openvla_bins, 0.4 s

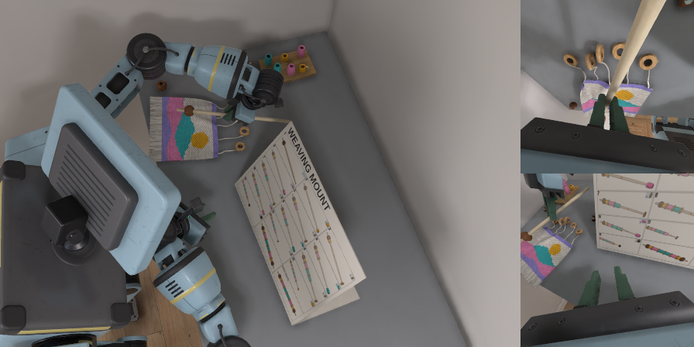R -137 97 1401, 44 -18 88, 76 59 -26, 26. L -90 -167 1579, -53 25 81, -14 92 -37, 9. Base. Camera 1440, 3 -43 -90

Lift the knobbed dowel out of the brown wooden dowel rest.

128 128 128 128 128 128 60 123 153 115 113 106 75 0 128 128 128
